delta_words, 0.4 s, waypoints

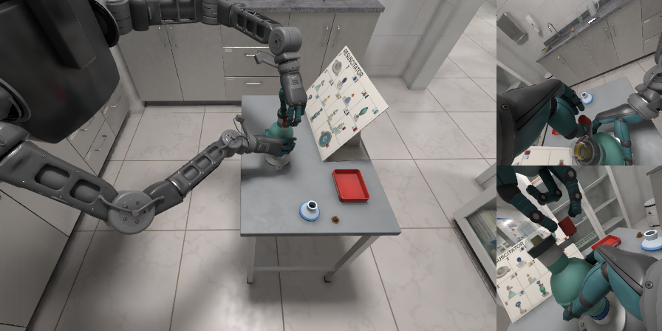R 124 630 647, 47 40 78, 86 0 -51, 86, tips 14 -6 125, 21 98 127, 4 94 126, -12 92 122. L 126 507 599, -1 100 -1, -34 0 94, 28, tips 15 -26 125, 24 -69 126, 7 -68 125, -10 -40 66. Base. Camera 748, 0 78 63, 100 0 0

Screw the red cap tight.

R right 0 tipleft 1 close 16t497522502i500495501m500491499r501496500 L ccw 38 close 1t500500500i500500500m500500500r500500500
